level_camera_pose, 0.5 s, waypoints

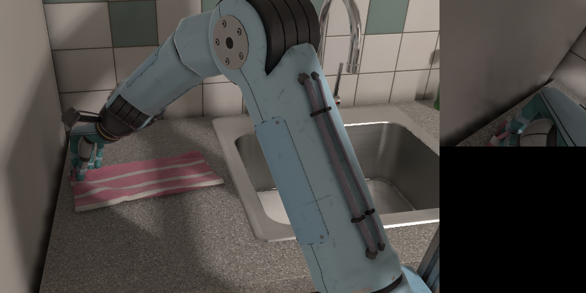R -296 531 838, -28 96 -11, -62 -9 78, 0, tips 15 39 127, 21 49 125, 4 47 126, -13 47 122, -28 49 109. Camera 724, 0 49 87, 100 0 0
R426633460472596489438491578000t500500500i500500500m500500500r500500500l500500500

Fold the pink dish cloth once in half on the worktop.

R426633461t501518494i499492497m500498498r500501500l500501500
